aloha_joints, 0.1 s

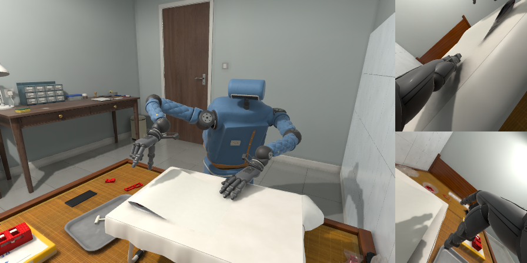R joints 57 115 -39 116 38 -48 87, 592 -640 348, 35 -30 -89, 67 -58 46, 68, tips 23 -10 123, 29 106 124, 6 44 78, -13 40 71. L joints 109 -14 -86 51 74 -35 8, 710 -260 220, 15 -26 -95, -47 83 -30, 28, tips 58 -103 74, 33 -142 96, 6 -154 101, -22 -145 97. Torso joints 21. Camera 1436 -623 732, -93 24 -28, 25 97 1
[1.896, -0.242, -1.504, 0.896, 1.287, -0.613, 0.133, 0.30, 0.058, -0.103, 0.074, 0.033, -0.142, 0.096, 0.006, -0.154, 0.101, -0.022, -0.145, 0.097, 1.003, 2.001, -0.681, 2.021, 0.666, -0.843, 1.513, 0.71, 0.023, -0.010, 0.123, 0.029, 0.106, 0.124, 0.006, 0.044, 0.078, -0.013, 0.040, 0.071, 0.021]

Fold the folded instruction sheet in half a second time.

[1.898, -0.253, -1.506, 0.881, 1.302, -0.635, 0.120, 0.26, 0.058, -0.103, 0.074, 0.033, -0.143, 0.096, 0.006, -0.148, 0.108, -0.022, -0.146, 0.095, 1.013, 2.005, -0.696, 2.019, 0.660, -0.823, 1.517, 0.67, 0.017, -0.004, 0.124, 0.029, 0.103, 0.125, 0.006, 0.043, 0.075, -0.013, 0.040, 0.067, 0.020]
